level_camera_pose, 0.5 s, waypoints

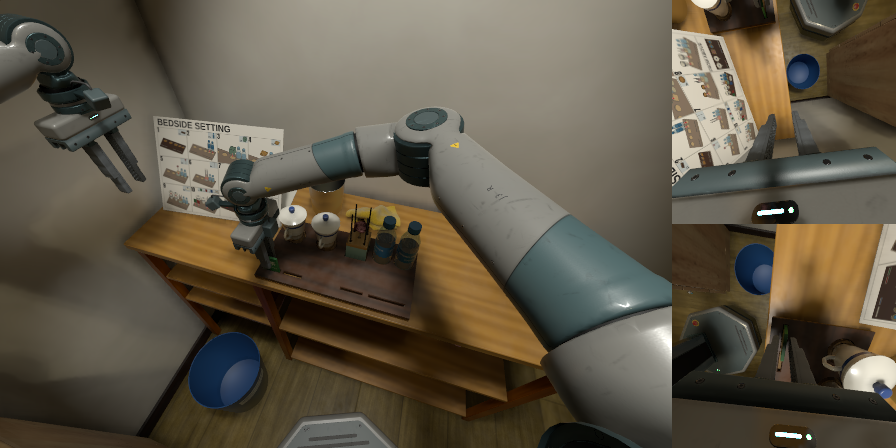R -177 588 403, 0 100 0, 30 0 96, 18. L -453 377 466, 0 100 0, -30 0 -96, 30. Base. Camera 654, 0 74 67, 100 0 0
R456647351500600500530500596018 L387594367500600500470500404030 B500500500

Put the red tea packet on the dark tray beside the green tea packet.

R462637350500600500530500596025
